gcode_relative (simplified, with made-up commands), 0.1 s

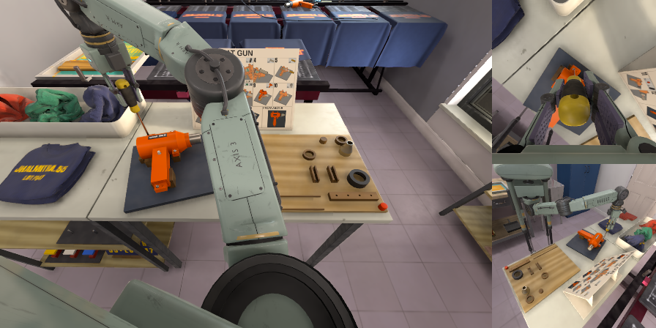R 600 536 224, 3 7 -100, 95 -33 1, 30. Base. Head 20 50. Camera 228 26 536, 60 22 -77, 34 -94 0

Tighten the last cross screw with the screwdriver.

G91 G1 X0.7 Y-0.5 Z0.0 A0.0 B-0.1 C-12.7 S21.5
